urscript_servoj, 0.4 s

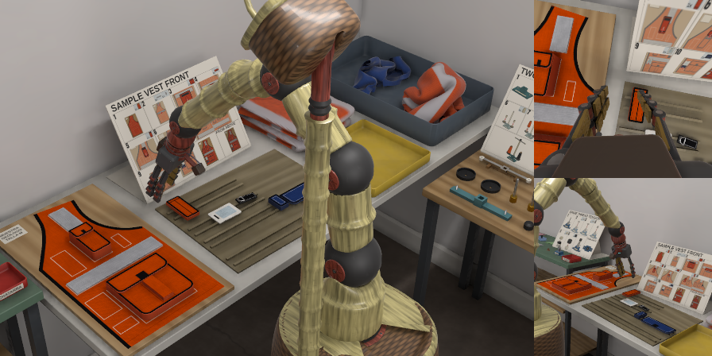R joints -4 9 28 97 -1 22 -9, 676 45 115, 41 2 -91, 21 -97 7, 59. Torso joints 116. Base. Camera -856 1086 1450, 60 -55 -58, -68 -74 1
servoj([-0.0693, 0.1528, 0.4860, 1.6869, -0.0117, 0.3917, -0.1518])
rq_move(141)
set_torso([0.116])
set_base([0.000, 0.000, 0.0000])

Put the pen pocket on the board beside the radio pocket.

servoj([0.0100, 0.1620, 0.5069, 1.7026, 0.0065, 0.3863, -0.0214])
set_base([0.000, 0.000, 0.0001])
